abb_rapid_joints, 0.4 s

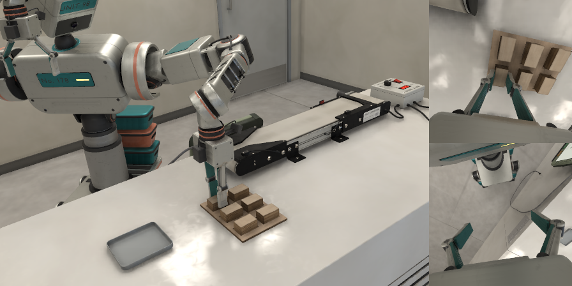R joints 145 10 -75 99 -91 126 -125, 343 6 1154, 0 0 -100, 0 100 0, 144. L joints -31 111 40 84 -106 101 110, 561 611 882, 0 0 -100, 72 70 0, 29. Torso joints 176. Camera 1432 829 1485, -87 -21 -44, -20 98 -8
T_ROB_R: MoveAbsJ [145.0,9.5,-75.2,98.9,-90.9,126.4,-125.4], vmax, fine, tool0;
T_ROB_R: g_MoveTo 143.8;
T_ROB_L: MoveAbsJ [-31.5,110.8,39.8,83.8,-106.1,100.7,110.1], vmax, fine, tool0;
T_ROB_L: g_MoveTo 29.0;
Set_torso [175.8];

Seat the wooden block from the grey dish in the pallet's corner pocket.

T_ROB_R: MoveAbsJ [145.0,9.5,-75.3,98.8,-90.9,126.5,-125.5], vmax, fine, tool0;
T_ROB_L: MoveAbsJ [-31.9,110.8,39.8,83.3,-105.5,100.4,109.8], vmax, fine, tool0;
T_ROB_L: g_MoveTo 44.2;
